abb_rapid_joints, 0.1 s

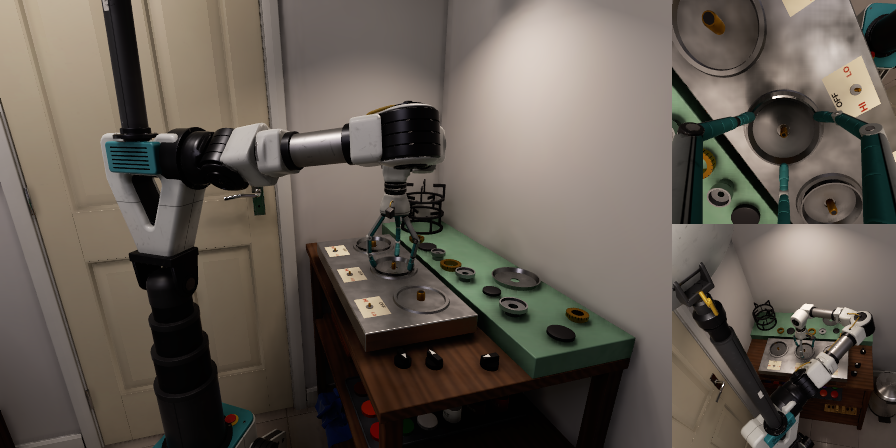R joints 46 103 -57 109 -86 74 127, 344 -501 885, 0 0 -100, 46 89 0, 101, tips 0 -56 200, 50 29 200, -49 28 200. Torso joints 331. Base. Camera -637 -699 1335, 89 34 -32, 34 -94 -3
MoveAbsJ [45.8,102.6,-57.1,109.4,-85.7,74.1,126.5], vmax, fine, tool0;
g_MoveTo 101.1;
Set_thumb [0.0,-56.4,199.5];
Set_index [49.8,28.8,199.8];
Set_middle [-49.3,28.4,199.7];
Set_torso [330.8];
Set_base [0.0,0.0,0.0];

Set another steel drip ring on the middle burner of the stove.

MoveAbsJ [45.9,102.7,-56.7,109.3,-85.5,74.6,126.4], vmax, fine, tool0;
g_MoveTo 136.5;
Set_thumb [0.0,-76.4,199.5];
Set_index [65.8,37.8,199.8];
Set_middle [-66.3,38.4,199.7];
Set_base [-0.1,0.0,0.0];
